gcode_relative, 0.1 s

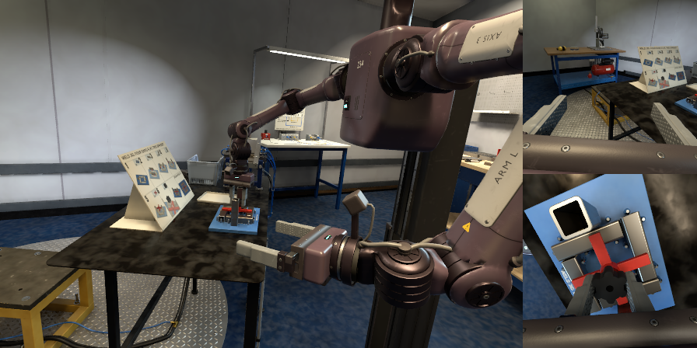R 437 -312 80, 0 0 -100, 94 -34 0, 39. L 366 347 249, 83 -56 -7, -56 -83 -4, 110. Base. Camera 401 795 462, -4 -97 -23, -100 3 7

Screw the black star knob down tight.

T1 G91 G1 X0.0 Y0.0 Z0.0 A0.0 B0.0 C-12.3 S29.1
